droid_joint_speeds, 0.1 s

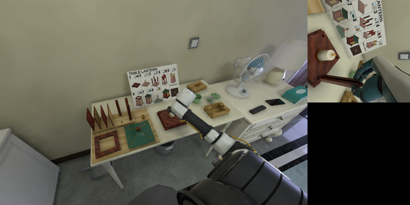R joints -1 44 105 2 -76 14, 417 -546 202, -14 -55 -82, 97 -24 0, 14, tips 15 30 124, 23 60 125, 6 58 126, -10 40 63, -20 36 58. Torso joints 445. Base. Head -34 43. Camera 59 -53 752, 60 -41 -69, -57 -82 0

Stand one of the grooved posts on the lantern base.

[-0.07, 0.06, 0.04, 0.06, 0.10, -0.08, 1.00, 0.000, 0.000, 0.000, 0.000, 0.000, 0.000, 0.000, 0.000, 0.000, 0.000, 0.000, 0.000, 0.000, 0.000, 0.000, 0.000, 0.000, 0.000, 0.00, 0.00, 0.00]
